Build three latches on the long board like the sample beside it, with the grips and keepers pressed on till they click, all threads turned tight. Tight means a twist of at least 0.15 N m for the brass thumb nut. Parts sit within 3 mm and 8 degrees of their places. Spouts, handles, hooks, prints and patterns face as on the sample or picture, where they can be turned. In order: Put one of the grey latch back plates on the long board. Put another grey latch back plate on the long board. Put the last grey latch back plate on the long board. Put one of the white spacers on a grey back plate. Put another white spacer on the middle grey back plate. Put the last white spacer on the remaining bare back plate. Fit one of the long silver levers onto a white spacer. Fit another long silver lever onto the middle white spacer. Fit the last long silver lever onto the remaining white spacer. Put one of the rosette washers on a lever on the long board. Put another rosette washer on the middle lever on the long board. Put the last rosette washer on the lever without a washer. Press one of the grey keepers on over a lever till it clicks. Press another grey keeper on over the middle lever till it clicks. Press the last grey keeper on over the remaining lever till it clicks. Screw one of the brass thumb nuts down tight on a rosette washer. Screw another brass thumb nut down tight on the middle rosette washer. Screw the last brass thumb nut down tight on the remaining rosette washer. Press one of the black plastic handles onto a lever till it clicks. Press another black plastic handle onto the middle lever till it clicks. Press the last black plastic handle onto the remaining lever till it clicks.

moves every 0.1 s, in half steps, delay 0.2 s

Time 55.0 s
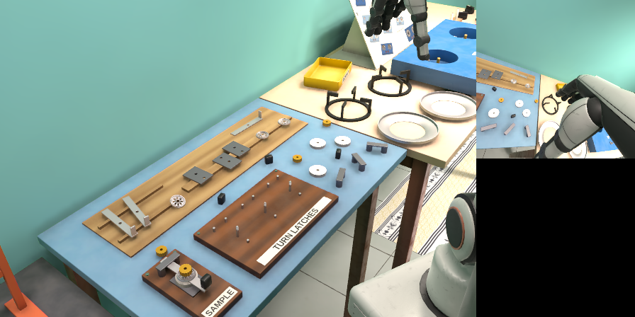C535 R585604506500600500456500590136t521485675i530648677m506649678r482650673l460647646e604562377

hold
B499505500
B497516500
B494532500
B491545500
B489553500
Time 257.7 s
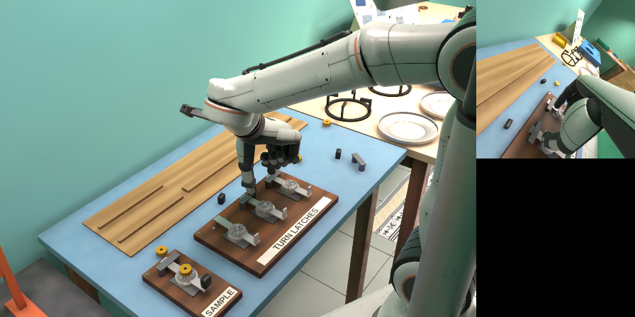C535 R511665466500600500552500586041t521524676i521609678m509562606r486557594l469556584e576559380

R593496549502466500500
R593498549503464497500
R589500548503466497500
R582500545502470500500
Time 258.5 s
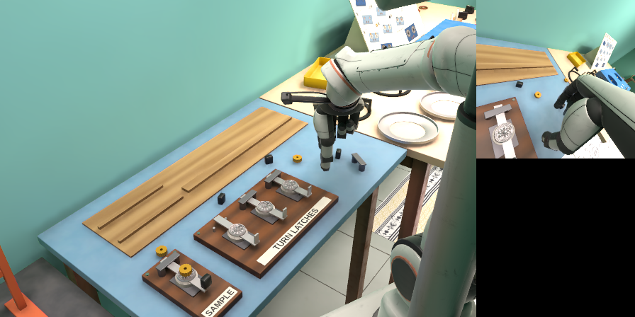C535 R547664486500600499504501600041t521524676i521609678m509562606r486557594l470555584e581561362

R552506529502480500500
R552508529502480500500
R552514529502480500500
R549524528502480500500
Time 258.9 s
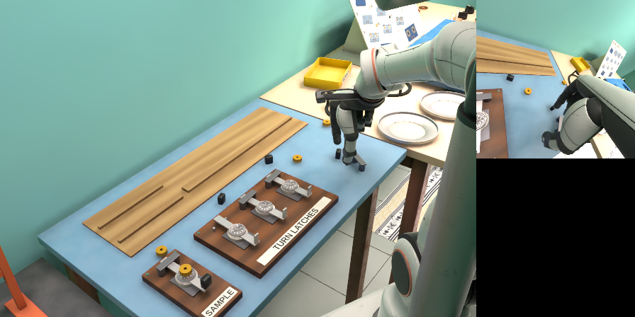C535 R559665493500600499488501599041t521524676i521609678m509562606r486557594l470555584e576560366

R538526522502484500500
R521524512502490500500
R507514505
R504506499502498500500
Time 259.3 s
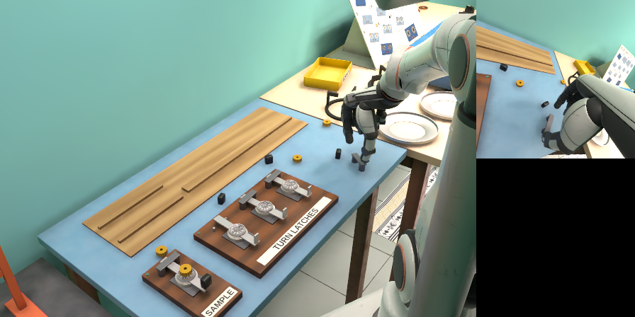C535 R570670499500600500475500597041t521524676i521609678m509562606r486557594l470555584e575559376

hold
hold
hold
hold
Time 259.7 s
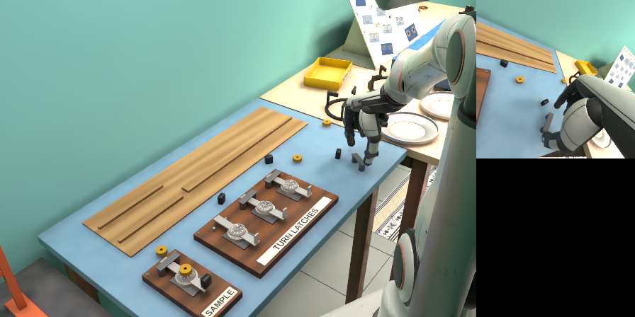C535 R571672499501600501472499596041t521524676i521609678m509562606r486557594l470555584e575559378

hold
R498500498
hold
hold
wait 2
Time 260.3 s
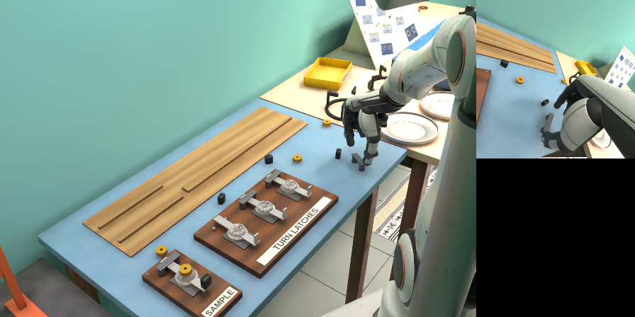C535 R570672499501600501472499596041t521524676i521609678m509562606r486557594l470555584e575559378

R502502500498500500500
R504504499498502500500
R504508499
R504510499
R502510500
R500510500
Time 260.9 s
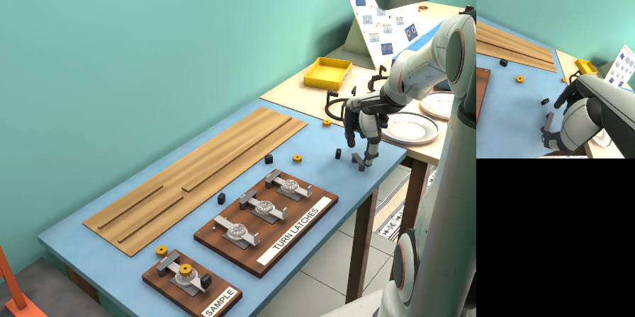C535 R571673499501600500473500596041t521524676i521609678m509562606r486557594l470555584e575559378

R500510498
R500512498500500502500
R500512500
R500510500
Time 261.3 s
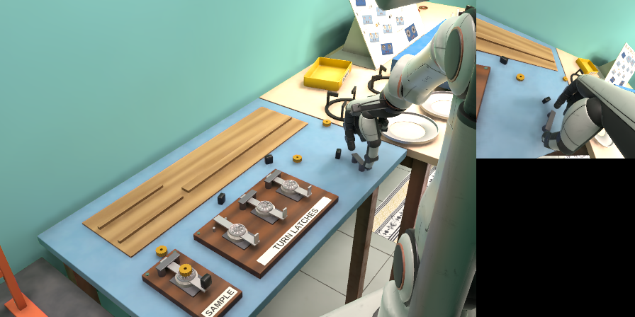C535 R571675499501600500473500596041t521524676i521609678m509562606r486557594l470555584e575559380

R500510500
R500508500
hold
hold
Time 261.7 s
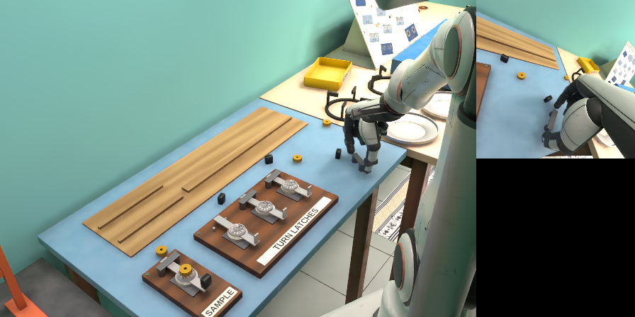C535 R571678499500600500473500596041t521524676i521609678m509562606r486557594l470555584e575559381

Rt500501500
Rt500506500i500495500
hold
Rt500505500i500495500
Rt500504500i500496500
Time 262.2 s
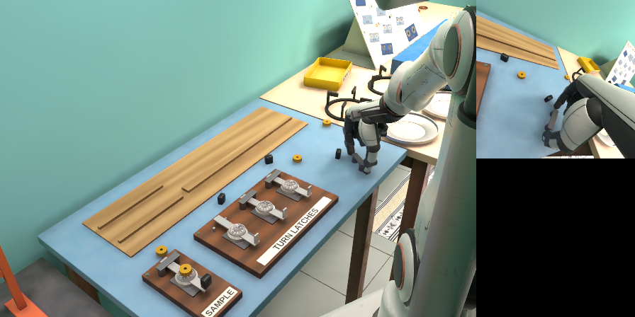C535 R571678499500600500473500596036t521527676i521606678m509562606r486557594l470555584e575559382

Rt500504500i500496500
Rt501499500i500496500
Rt501502500m500500499
Rt501508499i501493499m500500496r500501496l500501497
Rt500513498i501489498m500499495r500500496l501501496
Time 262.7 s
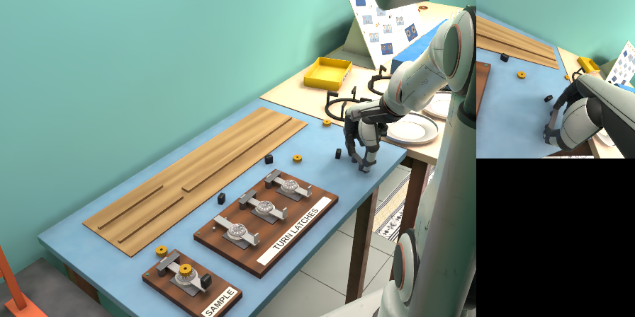C535 R571678499500600500473500596031t521530677i522602678m509562606r486557594l470555584e575559382

Rm500500495r500500496
Rt500513498i501487498m500500495r500500496l501501496
Rm500500496r500500496
Rm500500496r500501496l500501497
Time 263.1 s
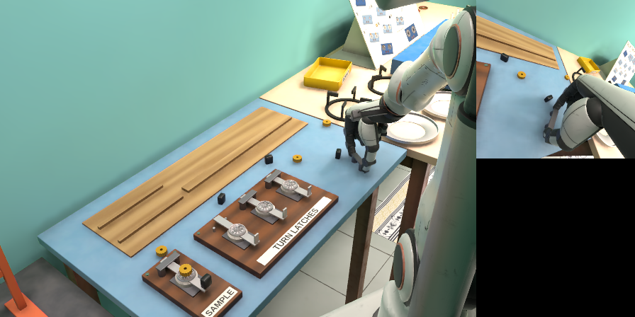C535 R571678499500600500473500596028t521532676i522601678m509561600r486557590l470556581e575559382

Rm500500496r500501496l500501497
Rm500500496r500501496l500501497
R500496498m500500496r499501496l500501497
R500488498
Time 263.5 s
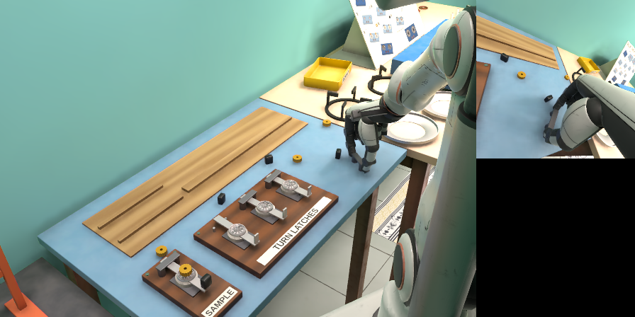C535 R571678499500600500473500596028t521532677i521601678m509562595r486558585l470558576e575559382

R495468495500504500500m500501497r499502498l500501498
R485444489500510498500
R469438478500516498500m500502499r500502499
R456450467498518500500
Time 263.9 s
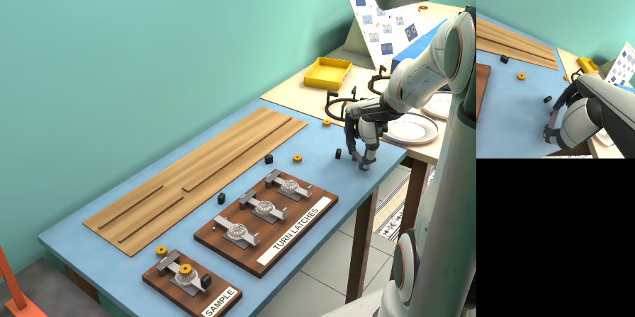C535 R571675499500600500474500597028t521532677i521601678m509562590r486559581l469559573e575559379

R449462462498518500500
R444472461498518498500
R442482460498518498500
R439488458500520500500
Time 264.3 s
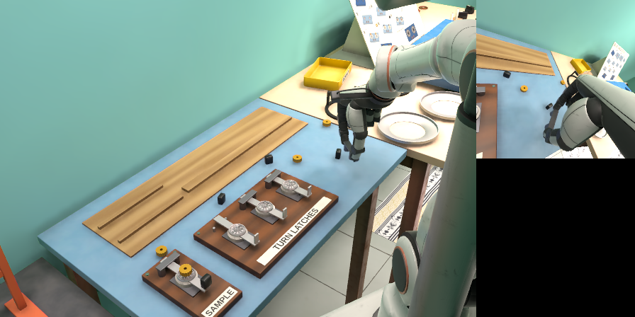C535 R562664493500600500487500599029t521532677i521601678m509564589r486561580l469559572e576560365

R437492457500520500500
R431494456498522500500
R426496453498524500500
R421500448498526500500
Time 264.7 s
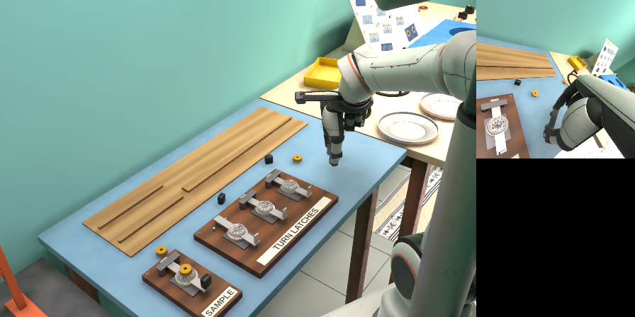C535 R548661484501600501501499600029t521532677i521601678m509564589r486561580l469559572e582562357

R416500445498526500500
R414502444498526500500
R409502440497528503500
R406502439497528503500
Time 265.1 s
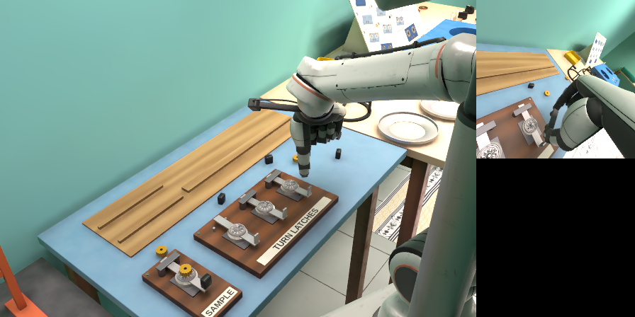C535 R531660473501600501520499598029t521532677i521601678m509564589r486561580l469559572e589562362

R408502439496528501500
R410506438494526501500
R411510440494526501500
R411514440494528501500
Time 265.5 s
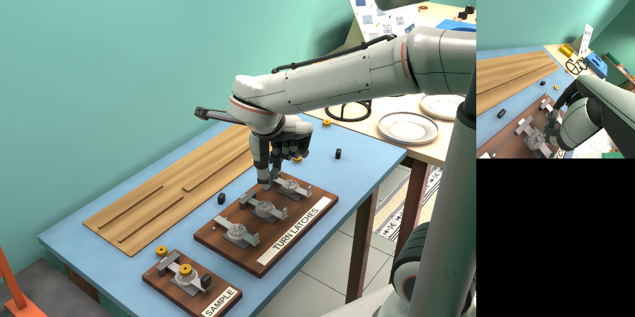C535 R512660460500600503540497591029t521532677i521601678m509564589r486561580l469559572e584559374

R417518443494526501500
R430524452494522501500
R451528466494516501500
R473528479494510501500
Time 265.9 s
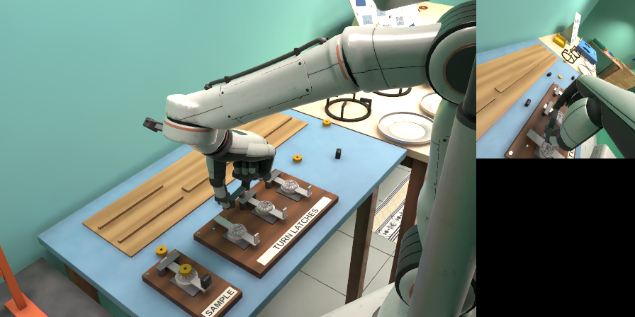C535 R493663447500600502558498581029t521532677i521601678m509564589r486561580l469559572e567559383

R490520492496504501500
R498510498
hold
R504500499
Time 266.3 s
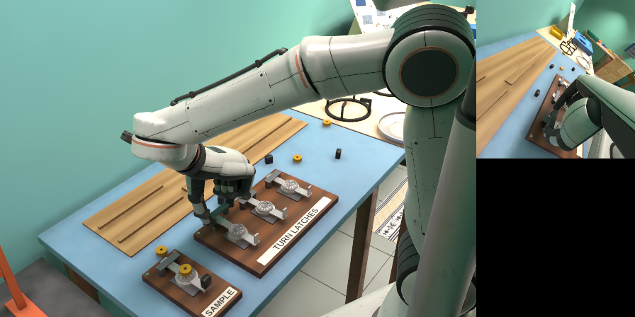C535 R485668442501600501565499576029t521532677i521601678m509564589r486561580l469559572e557561386

hold
hold
R504500501
R505502503500498500500
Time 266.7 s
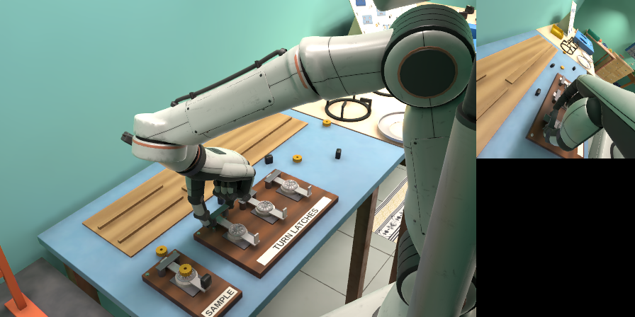C535 R485668442500600500565500576029t521532677i521601678m509564589r486561580l469559572e557561386

R507504505500496500500
R507504503
R504504501
R502504502
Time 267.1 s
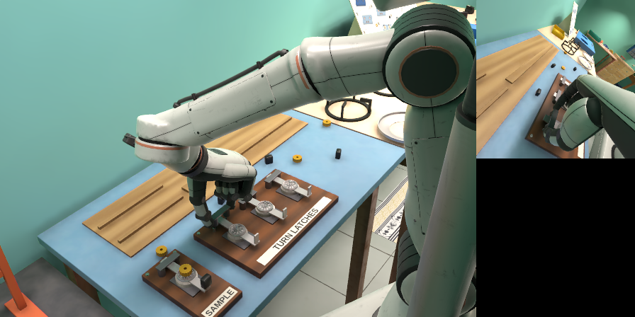C535 R486669443501600500563500578029t521532677i521601678m509564589r486561580l469559572e558561386

R502506502
R502504500
R499502496
R497498495
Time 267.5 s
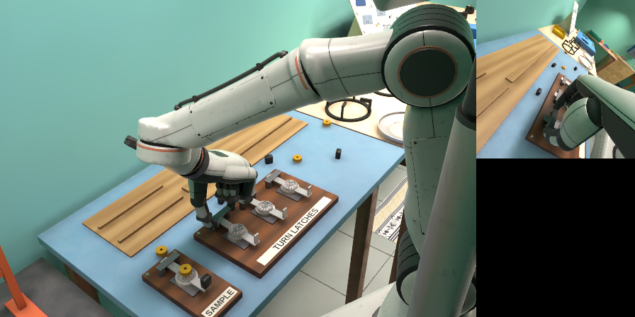C535 R486671443501600500563500577029t521532677i521601678m509564589r486561580l469559572e558561386

R497498495
R499498496
hold
hold
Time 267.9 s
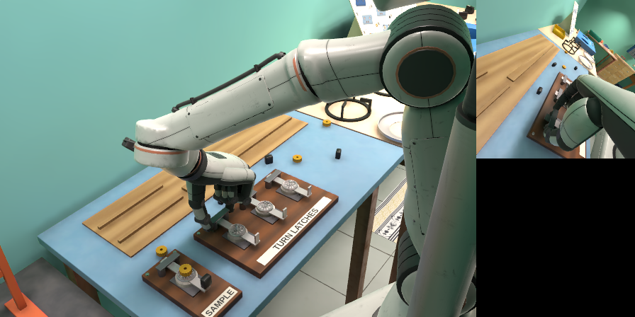C535 R485671442501600500563500577029t521532677i521601678m509564589r486561580l469559572e557561386

R505498503
hold
hold
hold
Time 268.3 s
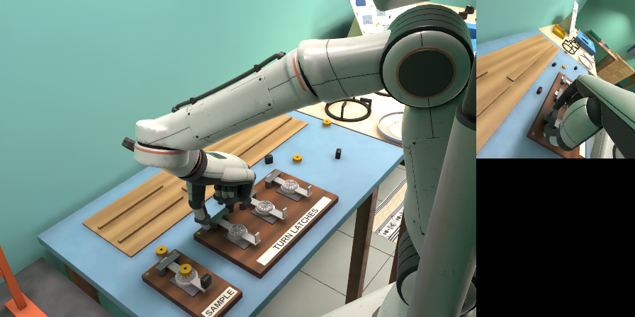C535 R485671442501600500563500577029t521532677i521601678m509564589r486561580l469559572e557561386

R502500502
R502502502
R502504500
R502504500
R502502500
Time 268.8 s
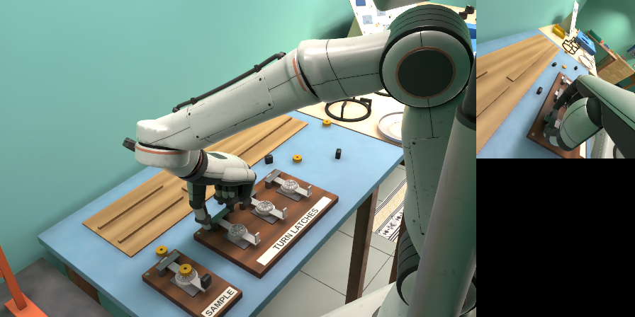C535 R485671442501600500563500577029t521532677i521601678m509564589r486561580l469559572e557561386

R502502500
R502504500
R502506502
R502506502
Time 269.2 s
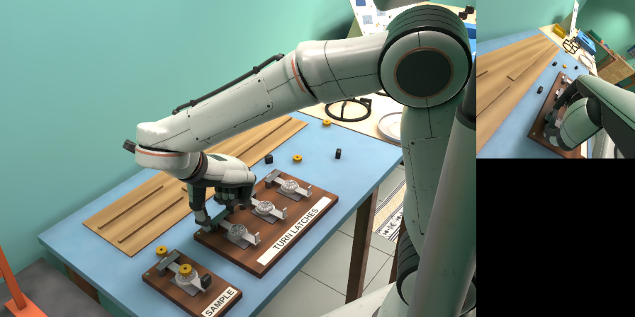C535 R485672442501600500563500577029t521532677i521601678m509564589r486561580l469559572e556561386

R502504500
R502504500
R502506500
hold
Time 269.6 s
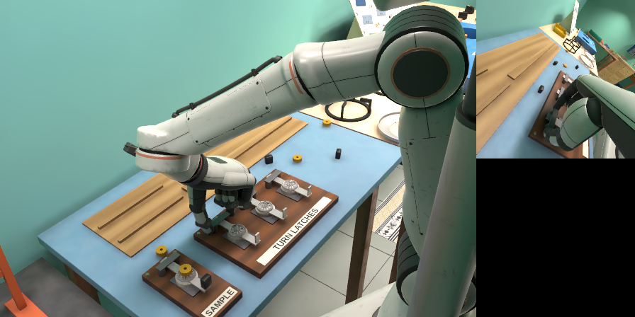C535 R485674442501600500563500577029t521532677i521601678m509564589r486561580l469559572e556561386

R502498500
hold
hold
hold
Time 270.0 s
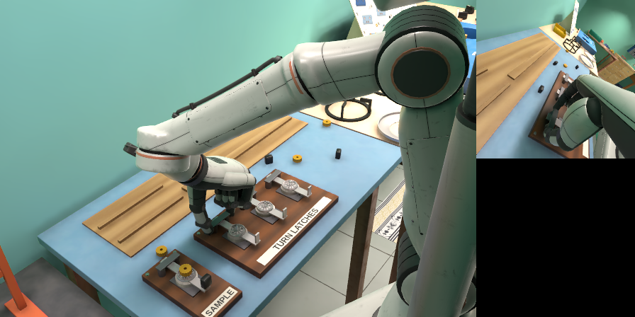C535 R485674442501600500563500577029t521532677i521601678m509564589r486561580l469559572e556561386

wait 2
Rt501519496i503481495m500500501l501500501
R504500499t502531492i504469491m500499502r500500501l501499501
R504502499t503540488i505462487m500500501
R502506500i505462487m500500499r500500499
R502508500t503540487i506461487l500501499
R504510499
R504514499r499501499
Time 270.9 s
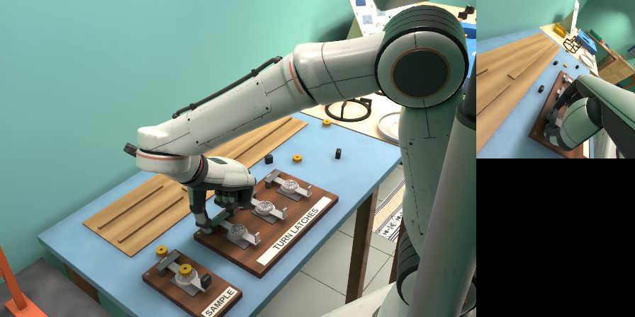C535 R485674442500600500563500578028t521533676i521600678m509564590r486560580l469559573e556561386

R504516501
R504520501
R504522499
R500500502500500500500
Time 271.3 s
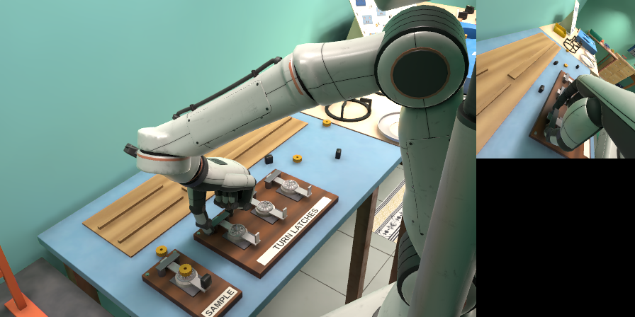C535 R485674442500600500563500577027t520533676i523600678m509564589r485561580l469560572e555561386

R504498501
hold
hold
hold
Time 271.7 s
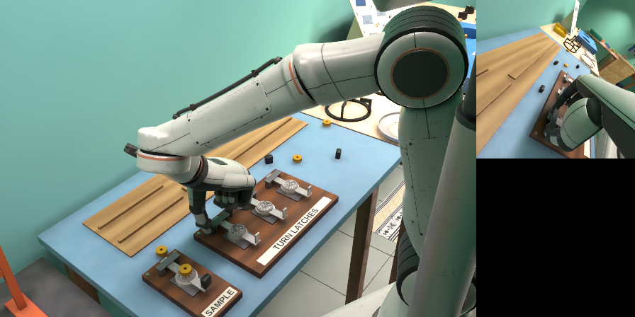C535 R485674442500600500563500577027t520533676i523600678m509564589r485561579l469560572e556561386

hold
R502498500500500500500
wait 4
Rt503522495i502478494
R504500499t500502500i500498500
R504500499500498498500t500499500i500501500
Rt500499500i500501500
Rt499499500i500501500r501500500l499500500
Rt499498500i500502500
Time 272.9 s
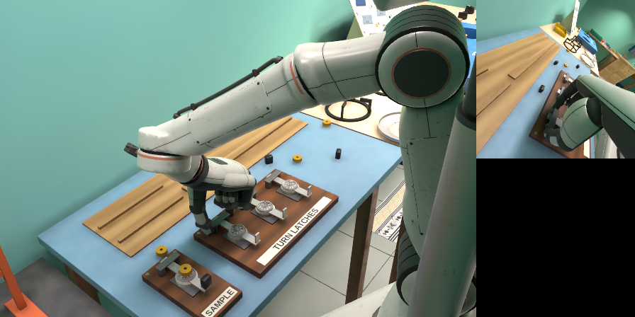C535 R485674442500600500563500578030t520532676i523602678m509564589r485561579l469560572e556561386

Rt500492500i500508500m500499505r500499502l500499502
Rt501492500i499508500m500499508r500499506l502496505
R502498502t501495500i498504500m500500508r500498505l502497509
Rt501499500i499499500m499500508r500498509l501499504
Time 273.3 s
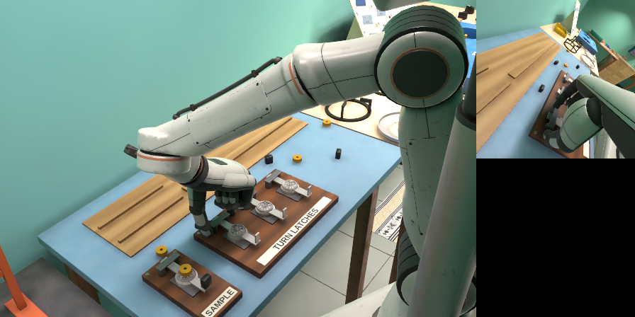C535 R485675442501600500563500578038t520526676i523608678m509563593r486560581l468559573e556561386

Rm499499507l501500502
Rm500499506r500499506l501500502
R502498500
Rr500499502l500500502
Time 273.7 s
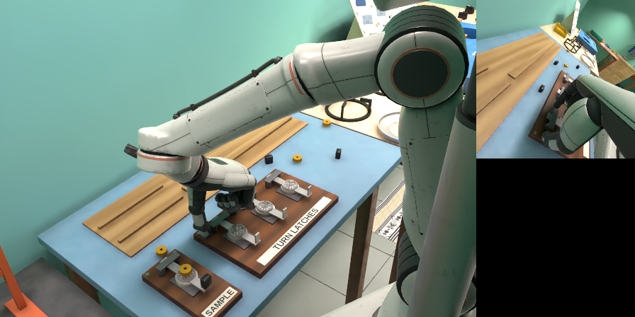C535 R485675442501600500563500578041t521523676i522609678m508562603r486558591l469556580e556561386

R502494500l500500503
R502484500
R502466500500502500500
R500442498l501499501
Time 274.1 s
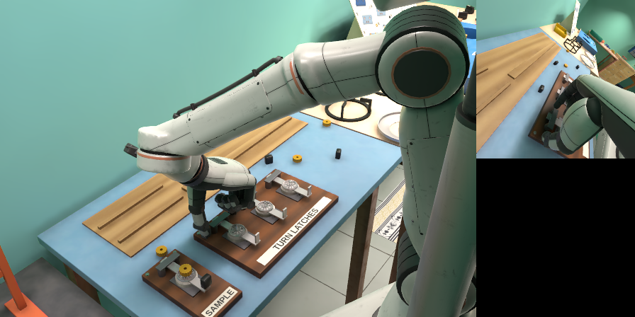C535 R485674442501600500563500578041t521523676i522609678m509562605r486557593l469556583e556561386

R488432492500506500500
R465438481500510500500
R447456473500512500500
R444482469500510500500
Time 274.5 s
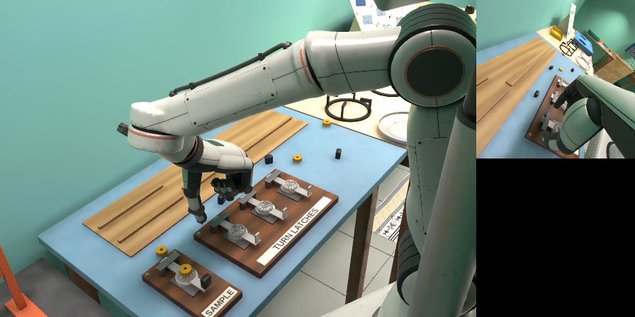C535 R483661441500600500565500576041t521523676i522609678m509562605r486557594l470555585e559560385

R453502474498508500500
R470510484498506500500
R486508493
R497502497
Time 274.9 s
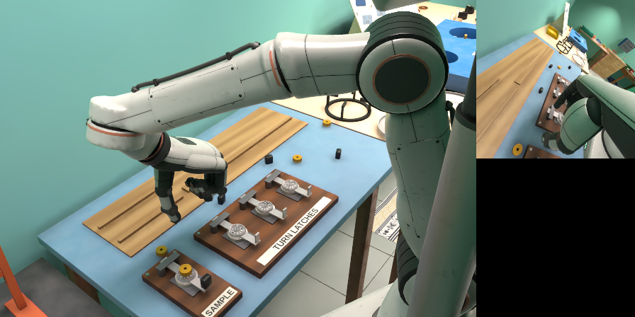C535 R472658435501600500570500571041t521523676i522609678m509562605r486557594l470555585e550563386

hold
R502498500500500500500
hold
hold
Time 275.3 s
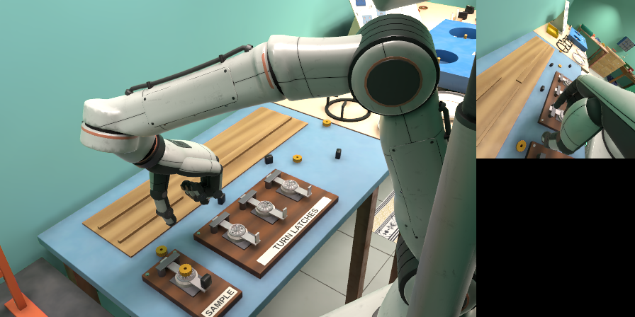C535 R471659434500600500571500570041t521523676i522609678m509562605r486557594l470555585e547563386

hold
hold
R504498501
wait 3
Ri499502500
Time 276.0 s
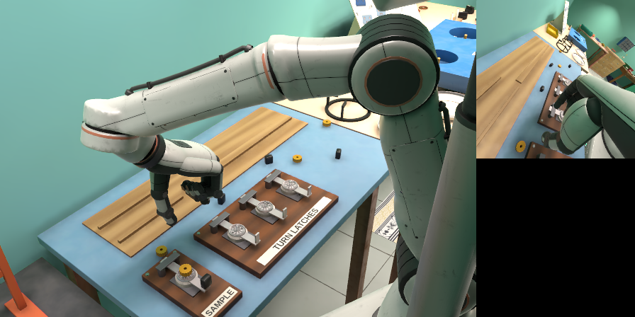C535 R471659434501600500571500570041t521523676i522609678m509562605r486557594l470555585e548563386

Rt500492502i499511502
Rt500479502i499524501
Rt500472500i500531498
Rt500472497i501526496
Rt500482497
hold
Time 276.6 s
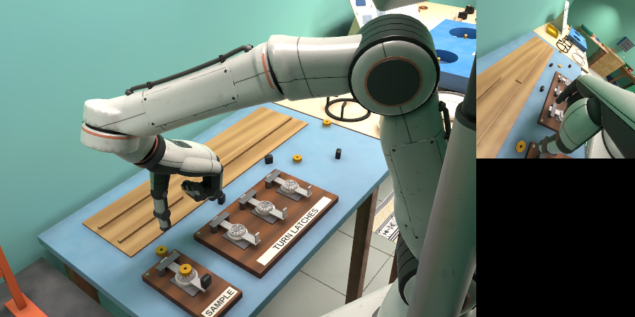C535 R471659434501600500571500570074t521502678i521635679m509562605r486557594l470555585e548563386

hold
hold
R502496500t500504501i500495501
R502494500t500510501i500490502
R502492500t500512501i500489501
